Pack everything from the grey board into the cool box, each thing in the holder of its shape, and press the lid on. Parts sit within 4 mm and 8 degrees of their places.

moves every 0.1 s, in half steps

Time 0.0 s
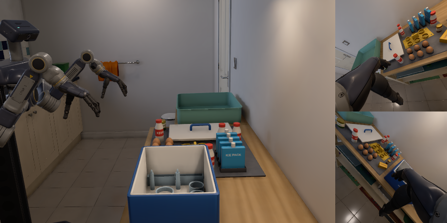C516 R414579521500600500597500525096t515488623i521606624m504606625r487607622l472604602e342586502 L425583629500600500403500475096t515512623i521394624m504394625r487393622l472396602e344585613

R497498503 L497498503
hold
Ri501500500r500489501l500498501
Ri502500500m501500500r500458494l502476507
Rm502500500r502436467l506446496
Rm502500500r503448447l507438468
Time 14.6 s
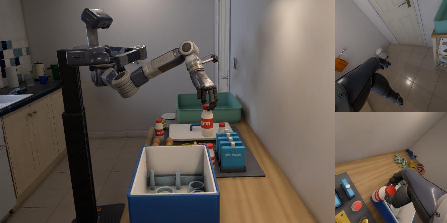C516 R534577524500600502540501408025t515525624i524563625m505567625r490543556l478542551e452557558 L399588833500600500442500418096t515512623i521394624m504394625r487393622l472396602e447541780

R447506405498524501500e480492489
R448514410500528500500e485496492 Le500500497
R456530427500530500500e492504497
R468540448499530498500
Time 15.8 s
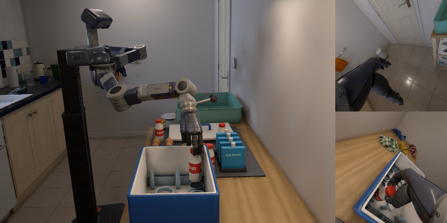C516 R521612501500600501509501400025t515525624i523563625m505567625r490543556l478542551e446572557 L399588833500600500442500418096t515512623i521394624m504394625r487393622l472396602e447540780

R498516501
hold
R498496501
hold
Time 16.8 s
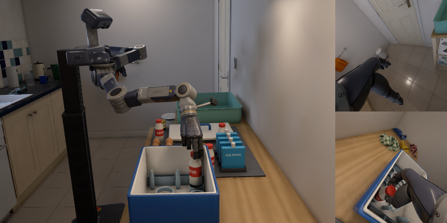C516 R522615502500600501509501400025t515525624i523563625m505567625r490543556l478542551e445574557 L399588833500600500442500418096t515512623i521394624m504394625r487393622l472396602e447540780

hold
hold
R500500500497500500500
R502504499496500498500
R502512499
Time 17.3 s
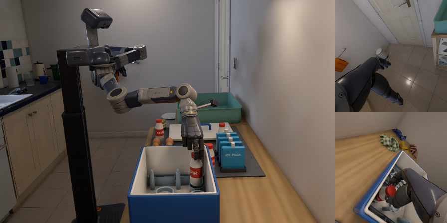C516 R522616501501600499509499400025t515525624i523563625m505567625r490543556l478542551e446574557 L399588833500600500442500418096t515512623i521394624m504394625r487393622l472396602e447540780

R499518498
R498522501
R497522503
R497520503
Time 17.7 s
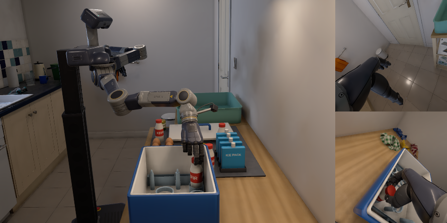C516 R522621501501600499509499400025t515525624i523563625m505567625r490543556l478542551e446577558 L399588833500600500442500418096t515512623i521394624m504394625r487393622l472396602e447540780

R497516500
R497508500
hold
R497498503
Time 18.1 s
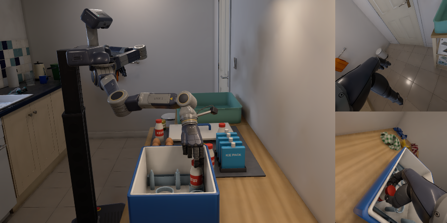C516 R522623501501600499509499400025t515525624i523563625m505567625r490543556l478542551e446578558 L399588833500600500442500418096t515512623i521394624m504394625r487393622l472396602e447540780

hold
Rt501520495i499490497m500489496
Rt500507499i500496499m500496499
Rt500499500i500501500m500501500
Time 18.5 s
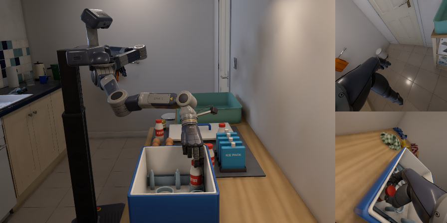C516 R522623501501600499509499400026t514524624i524563625m505567625r490543556l478542551e445578558 L399588833500600500442500418096t515512623i521394624m504394625r487393622l472396602e447540780

Rt500498500i500502500m500502500
Rt500498500i499504500m500504500
Rt500497500i499504500m500504500
Rt500496500i500508500m500505500r500498504l500499504
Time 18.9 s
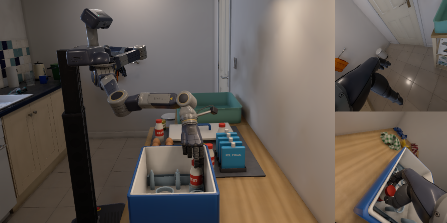C516 R522623501501600499509499400034t514521624i523568625m505571625r490543556l478542551e446578558 L399589833500600500442500418096t515512623i521394624m504394625r487393622l472396602e447540780

Rt500498500m501503500r500499504l500499503
Rr500498507l501498506
Rl500500503
R497496500r500500504l500500503
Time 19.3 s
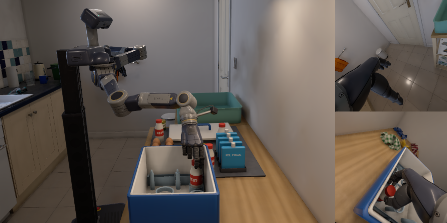C516 R522623502501600499509499400039t514519624i523574625m506573625r490540563l478540556e445578558 L399589833500600500442500418096t515512623i521394624m504394625r487393622l472396602e447540780

R497484500r500500502l500500502
R498464501500498500500t501505500i500496500m500496500r500500503l501499503
R501438507500490497500i500495500m500495500e490476488
R505420515500480494500t500505500e480472483
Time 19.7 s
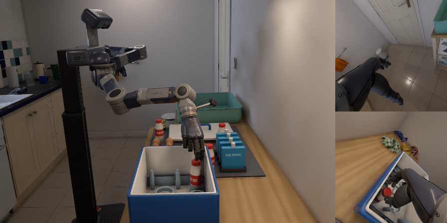C516 R523614502502600499514499401031t515523624i523570625m506570625r490540566l479539559e444575557 L399589833500600500442500418096t515512623i521394624m504394625r487393622l472396602e447540780

R512428532500472494500t500506499m500498499r500500499e480480486
R522450553502468496500t500501500m500499500r500499500
R533476575503468495500t501505499i500497499m500497499r500500499l500500499
R542492588505468493500t500498501i501500500m500501501r500500501l501500500
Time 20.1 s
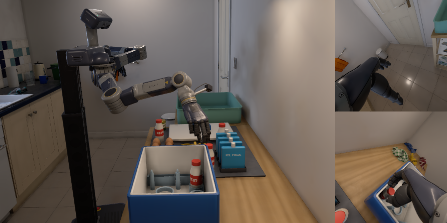C516 R529605515506600502537499407025t515527624i523568625m506567624r490540566l478539559e441573555 L399588833500600500442500418096t515512623i521394624m504394625r487393622l472396602e447540780

R544502594505468493500t500499500m500501500
R546502595503468495500i500501501m500501501l500500501e509514508
R544502597503470495500t500499500e513510509
R544500597505470493500e518510511
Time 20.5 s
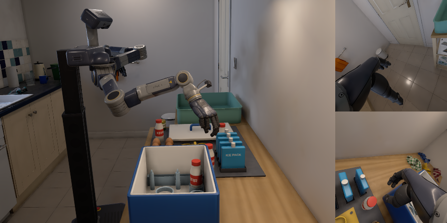C516 R540605536510599506558499418028t515526624i524569626m506568625r490540567l478539560e443577557 L399588833500600500442500418096t515512623i521394624m504394625r487393622l472396602e447540780

R544502597506468495500
R546502595505468496500
R547502594505470496500
R546504595506472495500e534504521
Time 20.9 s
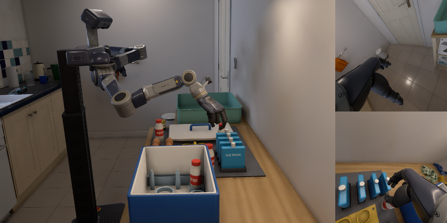C516 R549606555510599511573500432028t515525624i524568626m506568626r490540567l478539560e449579560 L399589833500600500442500418096t515512623i521394624m504394625r487393622l472396602e447540780

R546506595506474495500e535502522
R544508594505474496500e538504525
R543518590505472496500e538508528
R539526582507468496500
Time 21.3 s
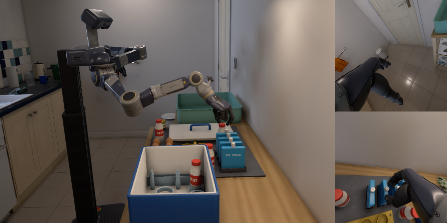C516 R560609578510598518587500451028t515525624i524568626m506568626r490540567l478539560e457580565 L399589833500600500442500418096t515512623i521394624m504394625r487393622l472396602e447540780

R531532566507466496500
R522536544507468496500
R511532522506476498500
R502522506503484497500
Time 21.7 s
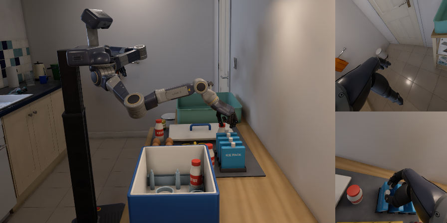C516 R565616587507597524595500469028t515525624i524568626m506568626r490540567l478539560e460584570 L399589833500600500442500418096t515512623i521394624m504394625r487393622l472396602e447540780

R497510500
R496502498502498499500
hold
hold
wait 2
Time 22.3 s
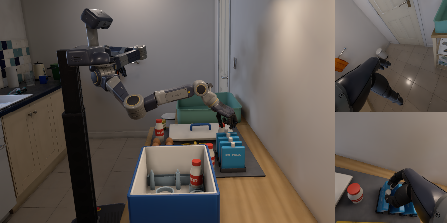C516 R565617587507597525596500472028t515525624i524568626m506568626r490540567l478539560e459585570 L399589833500600500442500418096t515512623i521394624m504394625r487393622l472396602e447540780

hold
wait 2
R499510498
R499520498t500504500i500494500m500495500
R499524498t500505500
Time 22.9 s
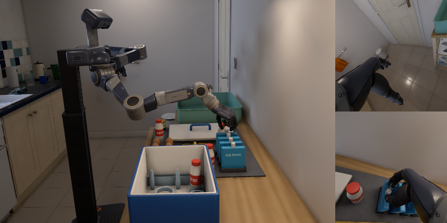C516 R565620586507597525596500473024t515527624i524566626m506566626r490540567l478539560e459586571 L399589833500600500442500418096t515512623i521394624m504394625r487393622l472396602e447540780

R499522498i500493500m500494500
R497514500t500504500i500493500m500494500
Rt500504500i500493500m500494500
Rt500499500i500493499m500495500
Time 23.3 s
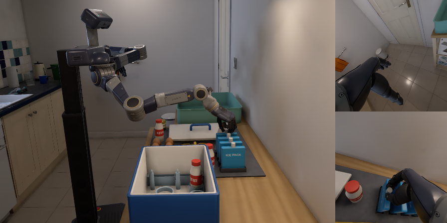C516 R565622586508597525596499472013t515531625i524558626m506559626r490540567l478539560e459588571 L399589833500600500442500418096t515512623i521394624m504394625r487393622l472396602e447540780

Ri500493499m500495500
Rt500505499i499496499m500498499r500500499l501500499
Rt501514496i499495498m500496498r500500497l501500498
Rt502521494i498493497m500494497l501500497
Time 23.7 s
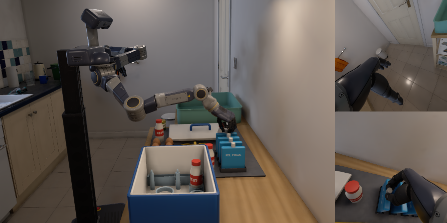C516 R565623586508597525596500472010t515531624i524556626m506557625r490540565l479539559e459588571 L399589833500600500442500418096t515512623i521394624m504394625r487393622l472396602e447540780

Rt502520493i498491496m499493496r500500497
R497498500i498490496m499492496r500500497l501500497
R497488500r500500497
R499474498t502518494r500500497l500500498
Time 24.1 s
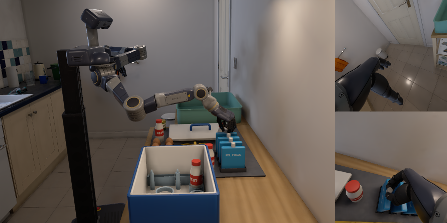C516 R565622586507597525596500472009t515533624i525555626m506558625r490540561l479539555e459588571 L399589833500600500442500418096t515512623i521394624m504394625r487393622l472396602e447540780

R499450498500500500500m500491496r500500497l500500498e509470492
R497438500e511464491
R497442500r500501497l500501498
R498458501
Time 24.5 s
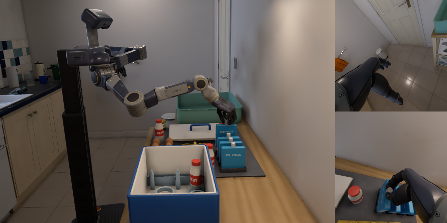C516 R565611586507597525596500472009t515533624i525555626m506558625r490540558l479540553e460582569 L399589833500600500442500418096t515512623i521394624m504394625r487393622l472396602e447540780

R498476501
Rr500501498l500501498
hold
hold
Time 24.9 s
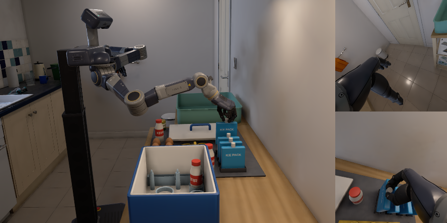C516 R565609586507597525596500472009t515533624i525555626m506558625r490541556l478541551e461581569 L399589833500600500442500418096t515512623i521394624m504394625r487393622l472396602e447540780

R497482500r499502499l500501500
R496462498
R489434494
R478416484e503456485
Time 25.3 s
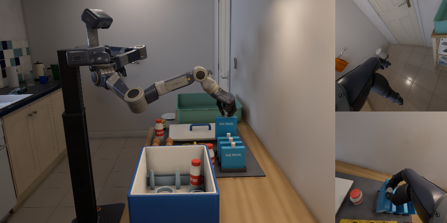C516 R564599585507597525596500472009t515533624i525555626m506558625r489543556l478542551e461578568 L399589833500600500442500418096t515512623i521394624m504394625r487393622l472396602e447540780

R465410469500500503500e492452478
R454418456e481460474
R439438442501502502500
R430456434
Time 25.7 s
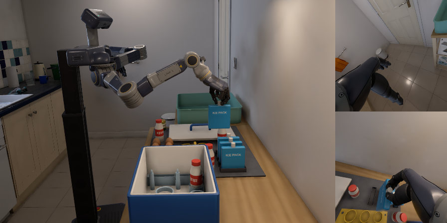C516 R553584575506597525596501471009t515533624i525555625m506558625r489543556l478542551e456570562 L399589833500600500442500418096t515512623i521394624m504394625r487393622l472396602e446540780

R426470429501500502500
R424478428
R423480426e444500472
R423480426500500503500e444496475
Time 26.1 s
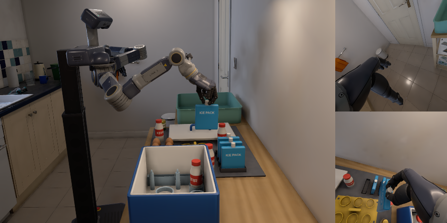C516 R537579559506597525596502471009t515533624i525555625m506558625r489543556l478542551e444571555 L399588833500600500442500418096t515512623i521394624m504394625r487393622l472396602e447540780

R424480428e445496479
R424480428e450494482
R424480428501500502500e450494485
R422480428e454492487
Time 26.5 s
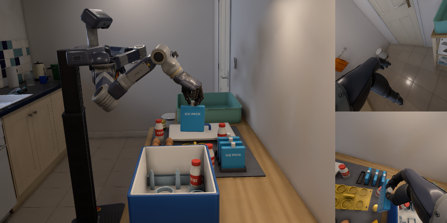C516 R523576545505597525596503471009t515533624i525555626m506558625r489543556l478542551e432570551 L399588833500600500442500418096t515512623i521394624m504394625r487393622l472396602e447540780

R422480428500500503500t503518494i497490496e454490490
R424480428e458486491
R424482428e464484492
R424484428501500502500e464484495
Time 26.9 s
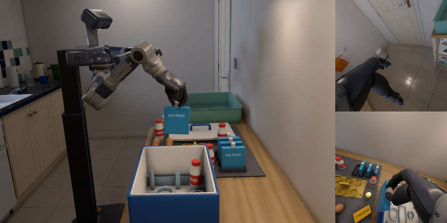C516 R504572527504597525596504471009t515533624i524555626m506558625r489543556l478542551e423568549 L399589833500600500442500418096t515512623i521394624m504394625r487393622l472396602e447540780

R426492429
R430502434500502503500
R445520452
R467536471
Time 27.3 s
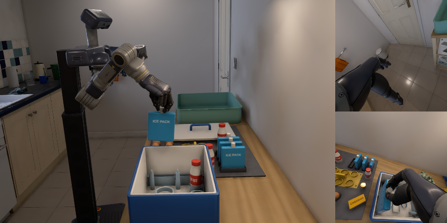C516 R491575515503597526595505471009t515533624i524555626m506558625r489543556l478542551e416566548 L399588833500600500442500418096t515512623i521394624m504394625r487393622l472396602e447540780

R485558486
R495574497
R498584501e484550512
R498586501e485548513
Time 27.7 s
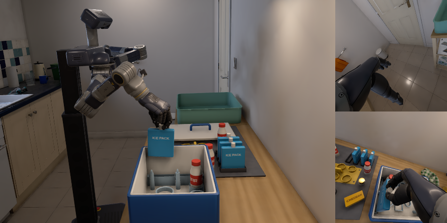C516 R490592514502597526595505471009t515533624i524556626m506558625r489543556l478542551e413576550 L399588833500600500442500418096t515512623i521394624m504394625r487393622l472396602e447540780

R496580501e489546515
R496572501e492542515
R498554501
R500536503
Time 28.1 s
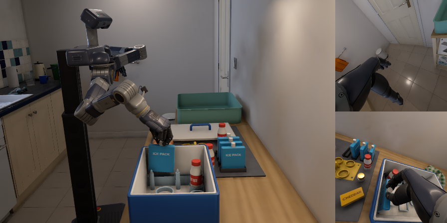C516 R490607514503597526595505470009t515533624i524555626m506558625r489543556l478542551e411585554 L399588833500600500442500418096t515512623i521394624m504394625r487393622l472396602e447540780

R498516501
hold
hold
hold
